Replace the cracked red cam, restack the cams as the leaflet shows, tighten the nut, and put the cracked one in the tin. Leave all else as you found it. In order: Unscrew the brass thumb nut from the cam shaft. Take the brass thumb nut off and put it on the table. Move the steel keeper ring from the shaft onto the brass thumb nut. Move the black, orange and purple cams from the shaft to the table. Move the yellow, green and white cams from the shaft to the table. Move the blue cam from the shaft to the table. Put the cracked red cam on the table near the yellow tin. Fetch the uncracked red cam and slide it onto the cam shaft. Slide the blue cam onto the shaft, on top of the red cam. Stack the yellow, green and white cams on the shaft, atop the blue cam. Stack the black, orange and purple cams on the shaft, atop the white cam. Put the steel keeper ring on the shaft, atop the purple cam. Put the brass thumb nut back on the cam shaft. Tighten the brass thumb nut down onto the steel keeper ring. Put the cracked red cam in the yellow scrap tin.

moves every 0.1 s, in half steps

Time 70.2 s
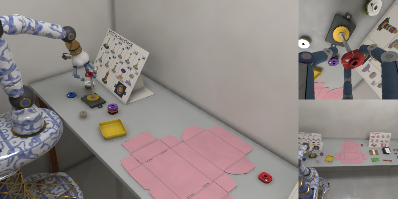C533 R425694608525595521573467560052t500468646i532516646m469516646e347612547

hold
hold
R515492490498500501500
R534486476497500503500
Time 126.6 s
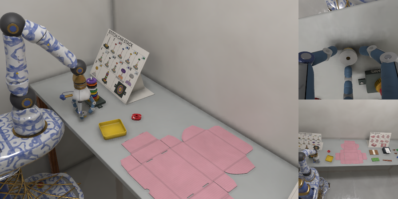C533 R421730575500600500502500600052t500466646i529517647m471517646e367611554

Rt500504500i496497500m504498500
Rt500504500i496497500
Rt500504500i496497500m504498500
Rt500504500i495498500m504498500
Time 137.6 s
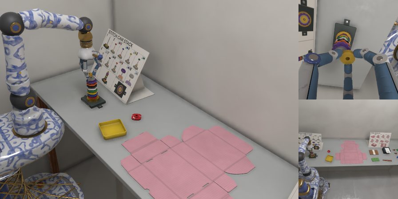C533 R427691606500600500408500460026t500478646i517510647m481510646e366611556

R507504527500486500500
R503502511
hold
hold
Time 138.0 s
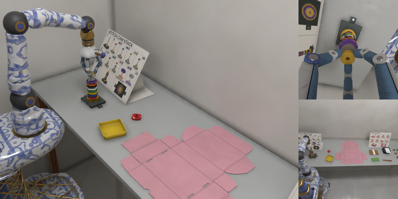C533 R428692610500600499411500454026t500478646i517510647m481510646e368612559

R499502498
R499504496
R499506496
R500510500
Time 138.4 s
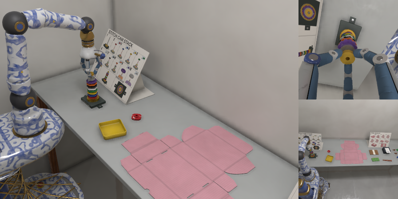C533 R428693610500600500411500455026t500478646i517510647m481510646e368612558

R500512500
R500512500500508500500
R500506500500546500500
R500502500500586500500
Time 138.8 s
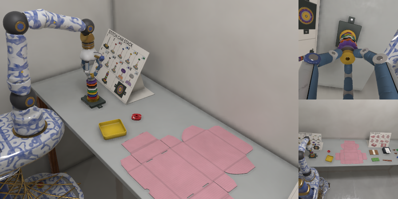C533 R428695610500600500408500461026t500478646i517510647m482511646e368612559

R500502500501604498500
R500500500501610498500
R501500498500610500500
R501502498500608500500
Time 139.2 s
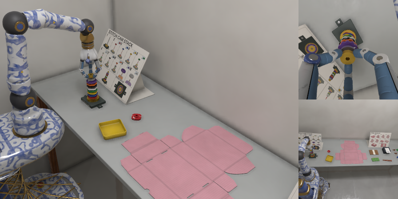C533 R428695610500600500412500548026t500478646i517510647m482511646e368612559

R501502498500608500500
R501500498500608500500
R501500498500608500500
R501502498500608500500
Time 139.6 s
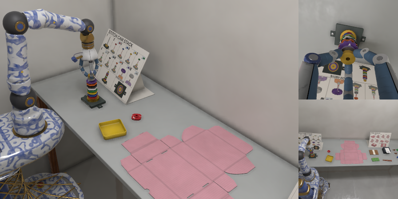C533 R428695610500600500476500597026t500478646i517510647m482511646e368612559

R501502498500608500500
R501500498500608500500
R501500498500608500500
R499502498500608500500
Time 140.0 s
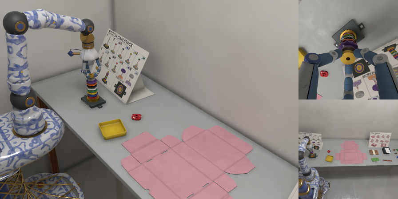C533 R428695610500600500556500583026t500479646i518510647m482512646e368612559

R499502498500606500500
R499500498500608500500m509492495
R499500498500608500500
R499502498500608500500
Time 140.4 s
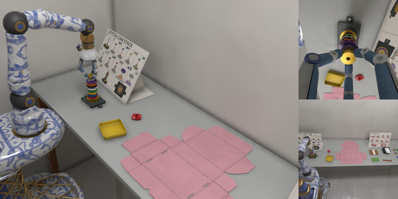C533 R428695610500600500597500525026t500479646i518510647m482512646e368612559

R499502498500608500500
R499500498500608500500
R499500498500608500500
R499502498500608500500
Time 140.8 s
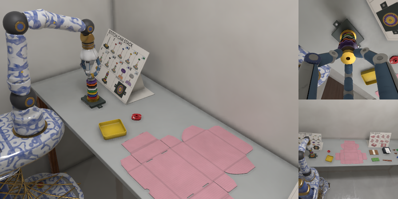C533 R428695610500600500577500436026t500478646i518510647m482511646e368612559

R498502499500608500500
R498500499500608500500
R498500499500608500500i488495494m508493496
R498502499499608502500
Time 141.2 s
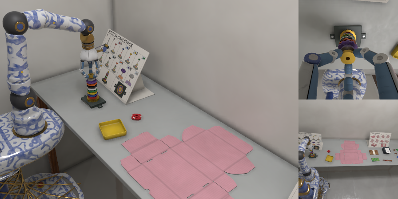C533 R428695610501600500515500401026t500478646i518510647m482511646e368612559

R498502499499608502500
R498500499500600500500
R498500499500562500500
hold
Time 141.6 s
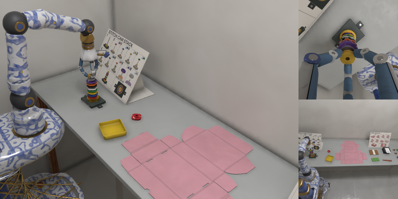C533 R428695610500600501441500419026t500478646i517510646m482510646e368612559

hold
R500500500498500499500
hold
R500500500500500500500
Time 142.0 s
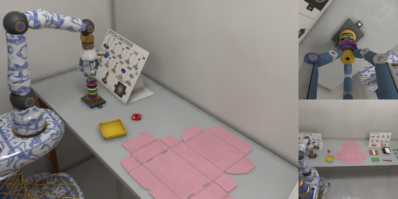C533 R428695610500600500440500420026t500478646i517510646m481510646e368612559

Rt500506498i492496497m507496497
R499500502t500502499i497499499m502499499
R499502502500492500500t500499500i501500500m499500500
R499502502500452500500t500498500i501500500m499500500
R501500502500412500500t500498500i501500500m498501500
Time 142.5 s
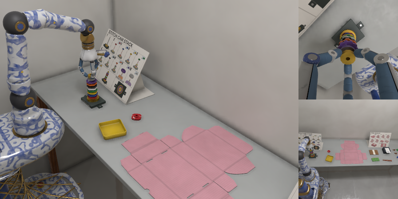C533 R428695610500600500446500416029t500477646i519511647m480510646e368612559

R501500502500396500500t500497500i502501500m498502500
R500500500500394500500i502501499m497502500
R500500500500392500500i502501499
R500500500499392502500m499501500
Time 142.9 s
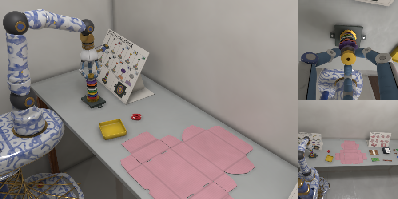C533 R428695610501600500533500406035t500474646i521513646m477512646e368612559

R500500500499392502500i503501500m499501500
R500500500502392501500t500499500m499501500
R501500498502394501500
R501500498500394500500m499501500
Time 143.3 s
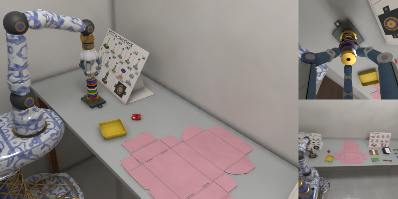C533 R428696610500600500587500451038t500473646i523513646m476513646e368612559

R500500500500392500500
R500500500500392500500
R500500500500392500500
R500500500500392500500
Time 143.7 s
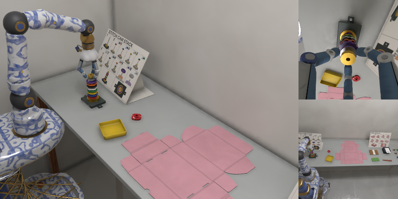C533 R428696610500600501595500532039t500473646i524514646m476514646e368612559

R500500500500394500500
R500500500498394499500
R500500500498392499500
R500500500499392502500
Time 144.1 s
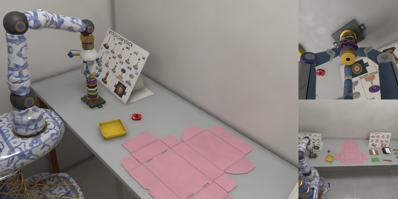C533 R428696610501600500541500591039t500473646i524514646m476514646e368612559

R500500500499392502500
R500500500500392500500
R500498500500392500500
R500498500500394500500
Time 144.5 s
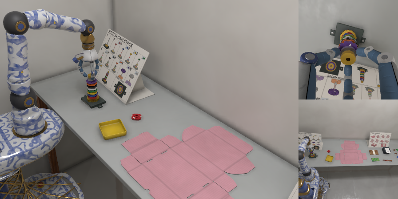C533 R428696610500600500450500587039t500473646i524514646m476514646e368612559

R500500500500392500500
R500500500500392500500
R500500500500394500500
R500500500500392500500t500502500i498499500m502499500
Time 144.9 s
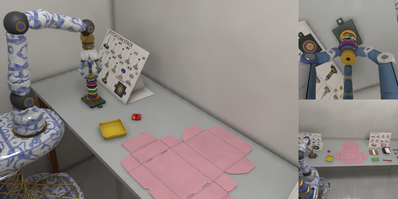C533 R428696610500600500405500532039t500473646i524514646m476514646e368612559

R500500500500392500500t500504500i497498500m504498500
R500500500500400500500
R500500500500438500500t500504500i497498500m504498500
R500500500500486500500t500504500i497498500m504498500
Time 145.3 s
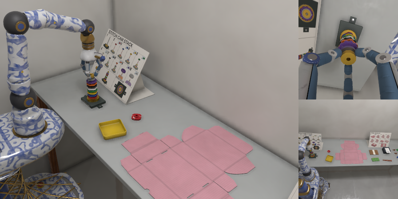C533 R428696610500600500411500455031t500477646i521512646m479512646e368612559

R500500500500542500500t500504500i497498500m504498500
R500500500500588500500t500499500i500501500m504498500
R500500500500606500500t500501499i497500499m502498499
R501500498500608500500t500505498i493497497m505496497
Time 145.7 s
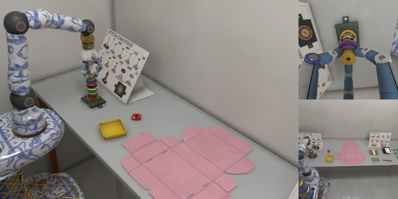C533 R428696610500600500400500498029t500477647i521511647m482511647e369612559

R501500498500608500500t500510496i489494495m508493495
R500500500500608500500i489494495m509493495
R500498500500608500500i490494496
R500498500500608500500
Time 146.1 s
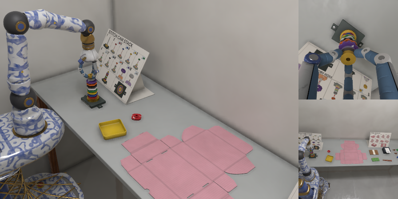C533 R428696610500600500438500579027t500478646i519511646m482511646e368612559

R500498500500608500500i491494496
R500498500500608500500
R500500500500608500500
R500500500500608500500
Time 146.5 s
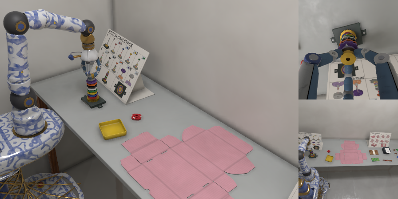C533 R428696610500600500518500598027t500478646i519510646m482511646e368612559

R500498500500608500500
R500498500500608500500
R500500500500608500500
R500500500500608500500
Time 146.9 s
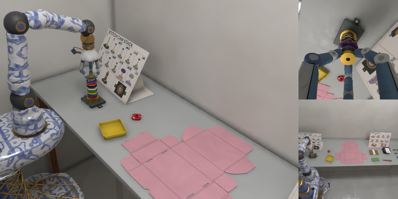C533 R428696610500600500585500553027t500478646i519510646m482511646e369612559

R500498500500608500500
R499498502500608500500
R499500502500606500500
R499498502500608500500m509492496
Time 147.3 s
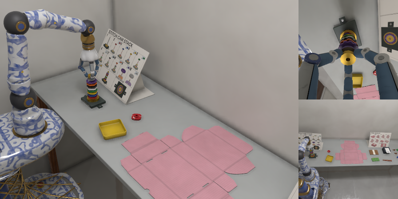C533 R428696610500600500596500473027t500478646i518511646m482511646e369612559

R500498500501608498500
R500500500501608498500
R499500502500608500500
R499500502500608500500i492493496m510493495
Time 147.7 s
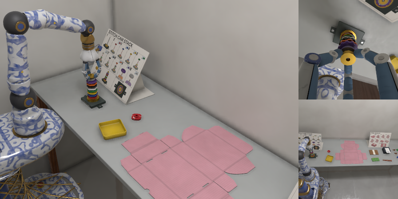C533 R428696610500600500545500411027t500478646i518511646m481510646e369612559

R499498502500608500500
R500498500500608500500
R500500500500608500500
R499500502500602500500
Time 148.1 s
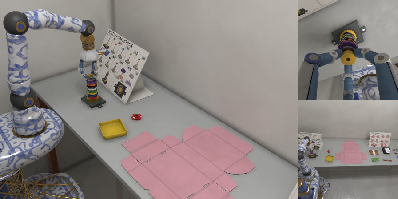C533 R428696610500600500474500403027t500479646i519510646m482511646e368612559

R501498502498562499500
R502498501498520499500
hold
hold
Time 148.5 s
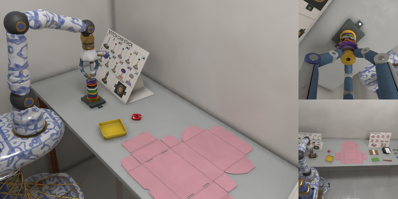C533 R428696610500600500439500420027t500479646i519510646m482511646e369612559

Rt500504499i496496498m505496498
R500500500500490500500t500499500i499500500m501500500
R500500500500452500500i501500500m499500500
R502500501502412501500t500498500i502501500m499501500
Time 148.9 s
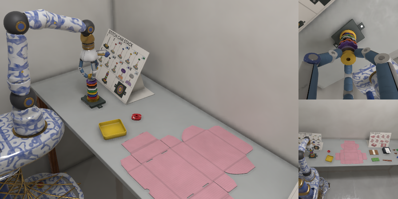C533 R428696610500600500453500412029t500477646i519512646m481511647e369612559

R502498501502394501500t500498500m498502500
R500498500500392500500t500497500i503501500m498502500
R500500500500392500500m498502499
R500500500500392500500t500498500i502501500m497502500
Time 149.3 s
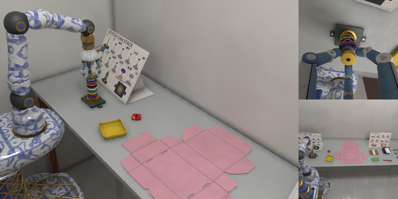C533 R428696610500600500543500410035t500474646i523513646m478513646e369612559

R500500500500394500500t500498500i502501500
R500500500500392500500i501501500
R500500500500392500500m499500500
R500498500499392502500
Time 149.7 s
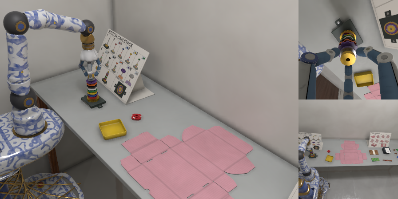C533 R428696610500600500595500470039t500473646i524513646m476514647e368612559

R500498500499392502500
R500500500500392500500
R501500498500394500500
R501500498500394500500
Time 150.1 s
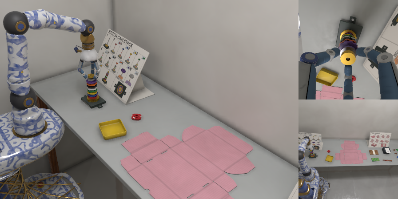C533 R428696610500600500591500541039t500473646i524513646m476514647e368612559

R500500500499392502500
R500500500499392502500
R500500500500392500500
R500498500500392500500
